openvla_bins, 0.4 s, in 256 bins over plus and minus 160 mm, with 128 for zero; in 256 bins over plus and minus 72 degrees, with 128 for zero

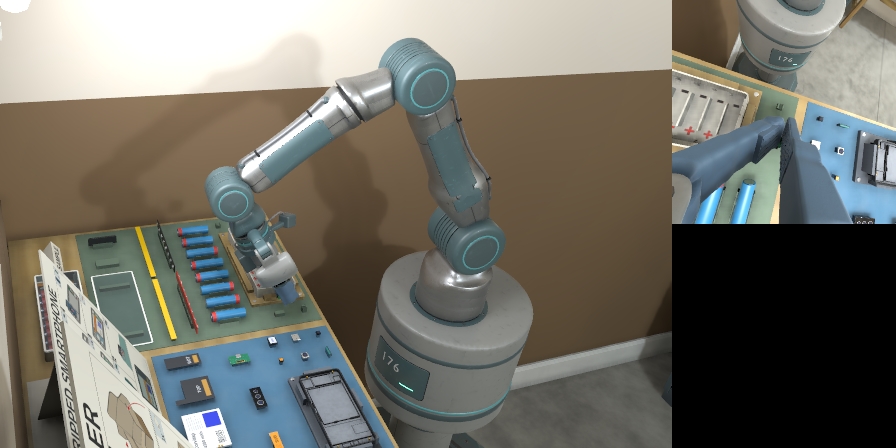R -90 133 1424, 37 74 56, 38 43 -82, 2. Base. Camera 958, 13 -82 -55

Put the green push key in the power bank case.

117 91 162 128 99 102 0 128 128 128
